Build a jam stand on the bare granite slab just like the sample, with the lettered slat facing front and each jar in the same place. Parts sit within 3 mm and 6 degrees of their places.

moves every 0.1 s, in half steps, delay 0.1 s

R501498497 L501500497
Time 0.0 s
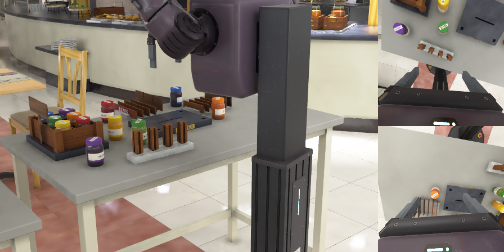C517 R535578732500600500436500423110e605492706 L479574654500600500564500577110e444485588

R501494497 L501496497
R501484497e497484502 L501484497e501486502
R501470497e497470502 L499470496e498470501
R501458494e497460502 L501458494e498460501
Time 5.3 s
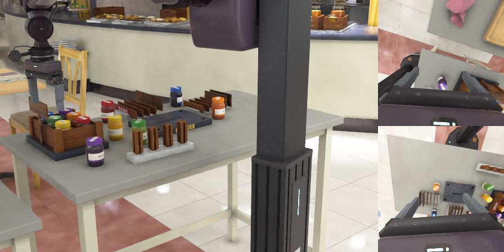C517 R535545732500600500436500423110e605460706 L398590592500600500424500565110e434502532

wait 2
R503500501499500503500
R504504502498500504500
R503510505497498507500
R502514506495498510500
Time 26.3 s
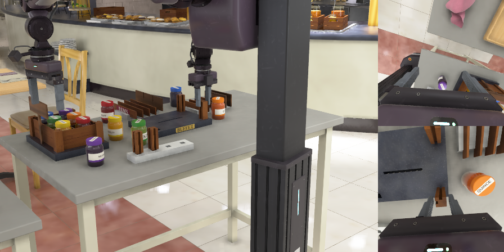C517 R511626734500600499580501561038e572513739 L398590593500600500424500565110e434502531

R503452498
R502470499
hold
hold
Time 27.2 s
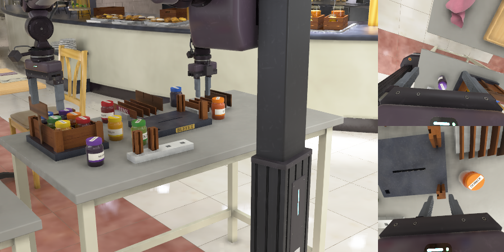C517 R511619733500600499580500561038e574511739 L398590592500600500424500565110e434502531

B502498525
B502496539
B503495550
B504495559
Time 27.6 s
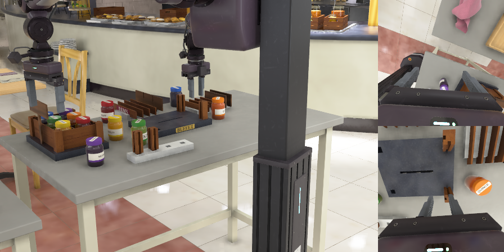C517 R500619732500600499574500568038e559511744 L400590581500600500418500558110e444502521

B504495566
B504494570
B505493572
B505493572
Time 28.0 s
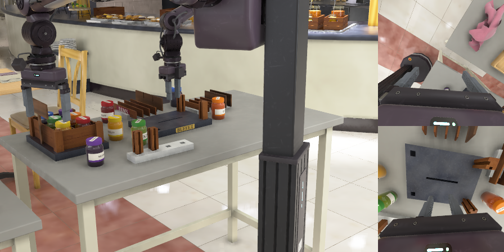C517 R476619723500600499558500581038e530511748 L409590555500600500408500540110e465502506

B505494570
B504495564
B504495557
B503496547
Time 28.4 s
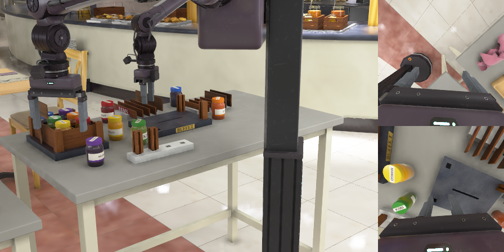C517 R453619710501600499540500592038e503511746 L423590532500600500402500520110e488503496

B502497535
B501498522
B501499510
hold
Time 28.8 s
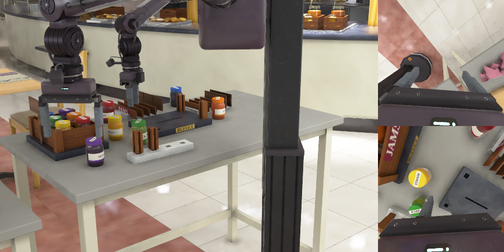C517 R444619703501600500531500595038e493511743 L432590522500600500401500510110e497503493

hold
hold
hold
hold
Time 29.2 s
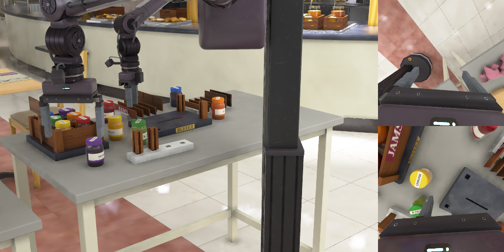C517 R444619703501600499531500595038e493511743 L432590523500600500401500510110e496502493

R508498487500504500500
R515498469500510500500
R527498432500522500500
R539498398500532500500
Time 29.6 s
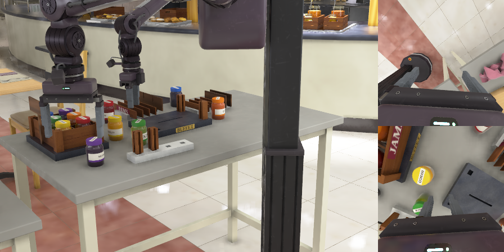C517 R447619695501600499540500592038e491512742 L432590523500600500401500510110e496502493

R547498378500538500500
R550498372501542502500e429522446
R550500372502542499500e421526434
R550500375500540500500e423534419
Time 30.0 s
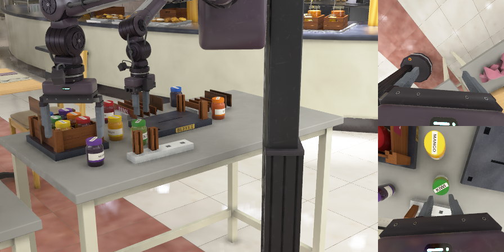C517 R458619667500600500565500576038e476518731 L432590522500600500401500510110e496502493

R547500386500538500500e433536415
R541500402500534500500e444530417
R527506439500522500500
R514512474500510500500
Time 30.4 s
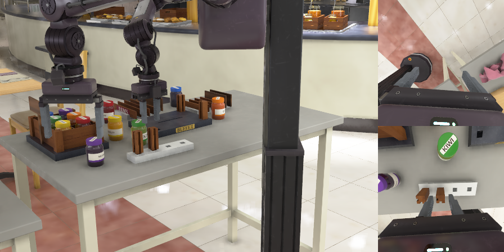C517 R466620645500600501581500558038e464524714 L432591522500600500401500510110e496502493

R506510494
hold
hold
hold
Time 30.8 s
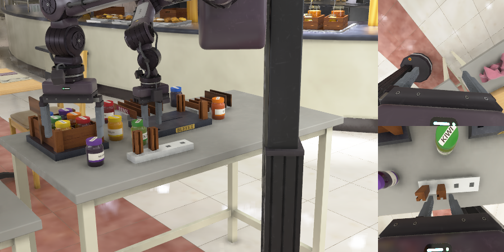C517 R466621645500600501582500557038e464525713 L432590523500600500401500510110e496502493

R502514503
R501532504498502501500
R502538506
R503534508498502501477
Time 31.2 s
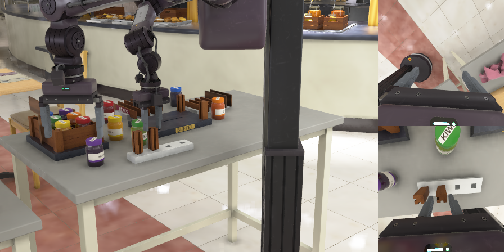C517 R466627645500600500582500557038e465528713 L432590522500600500401500510110e496502493

R502520503
R503508501
hold
hold
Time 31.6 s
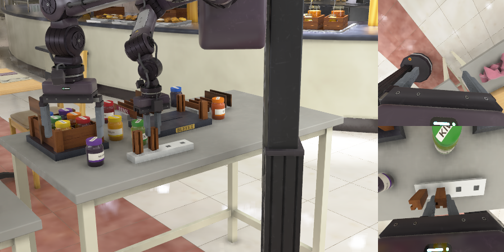C517 R466630645499600500583501556025e466530713 L432590522500600500401500510110e496502493

hold
hold
R501488502
R501470502
R503434501
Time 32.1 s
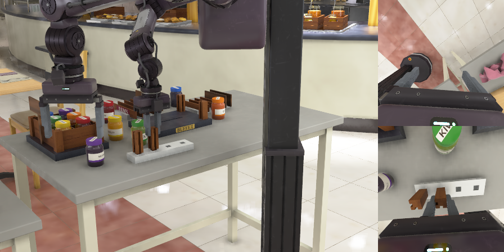C517 R466628646499600499583501556025e466528714 L432590522500600500401500510110e496502493

R502408503500498500500e487436506
R500410514502494499500e486412507
R497426528501486497500e499410517
R488458563499466498500e528432551
